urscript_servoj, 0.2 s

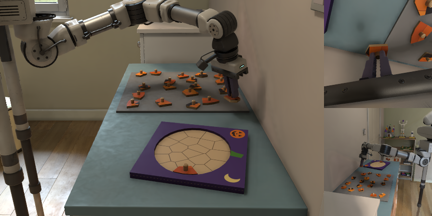R joints -11 109 99 80 86 84 94, 816 -263 864, 26 9 -96, -31 95 0, 10. Torso joints 506. Base. Camera 342 -1174 1229, 24 89 -38, 96 -26 -1
servoj([-0.1980, 1.8959, 1.7217, 1.3965, 1.5045, 1.4659, 1.6417])
rq_move(233)
set_torso([0.506])
set_base([0.000, 0.000, 0.0000])

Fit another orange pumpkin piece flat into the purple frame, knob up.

servoj([-0.0890, 1.9102, 1.7559, 1.3329, 1.4702, 1.5562, 1.2949])
rq_move(255)
set_base([0.000, 0.000, -0.0001])
